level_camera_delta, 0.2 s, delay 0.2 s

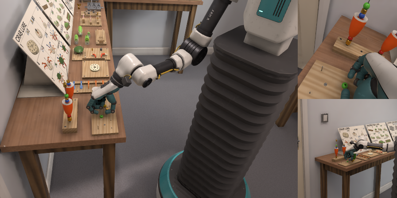R -116 665 713, 3 97 -26, -99 0 -12, 12, tips 17 28 106, 18 66 107, 6 43 74, -10 40 66, -21 39 59. Base. Camera 691, 6 62 78, 100 -10 0

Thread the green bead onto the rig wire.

R497508500500500500501t500499500i500500500m500500500r500500500l500500500 B500500500
